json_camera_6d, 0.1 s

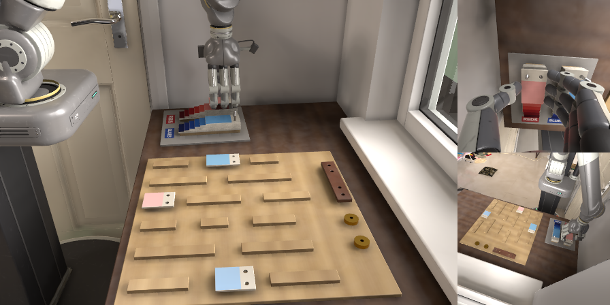R -16 -163 1233, 2 86 51, 10 50 -86, 46, tips 0 -36 176, 30 34 178, 0 33 178, -30 33 178. Camera 548, -2 -87 -50
{"arm": {"position": [-0.016, -0.163, 1.233], "rotation": [0.995, -0.068, 0.076, 0.100, 0.502, -0.859], "gripper": 0.046, "thumb": [0.000, -0.036, 0.176], "index": [0.030, 0.034, 0.178], "middle": [0.000, 0.033, 0.178], "ring": [-0.030, 0.033, 0.178]}}

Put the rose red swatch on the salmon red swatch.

{"arm": {"position": [-0.017, -0.160, 1.236], "rotation": [0.995, -0.068, 0.076, 0.100, 0.502, -0.859], "gripper": 0.031, "thumb": [0.000, -0.032, 0.175], "index": [0.030, 0.032, 0.178], "middle": [0.000, 0.030, 0.177], "ring": [-0.030, 0.031, 0.177]}}
